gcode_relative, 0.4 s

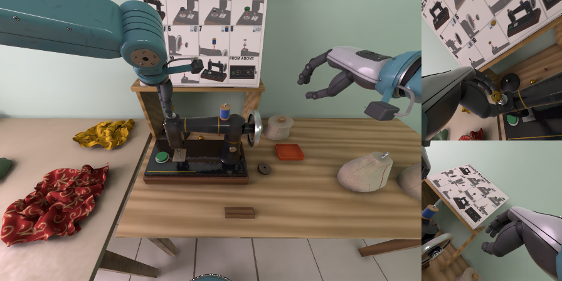R 532 -236 368, 55 18 -82, 77 25 58, 22, tips 15 28 124, 23 65 126, 7 65 125. L 565 128 286, 0 1 -100, -94 -33 0, 35, tips 16 -22 124, 24 -72 126, 7 -72 125. Base. Head 0 46. Camera 184 0 540, 70 0 -72, 0 -100 0

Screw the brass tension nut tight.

T2 G91 G1 X0.2 Y0.1 Z-0.1 A-0.2 B-0.1 C0.2 S30.4
T2 M100 (thumb) -1.1 -2.8 -0.4
T2 M100 (index) 0.0 4.4 0.0
T2 M100 (middle) 0.0 2.4 0.0
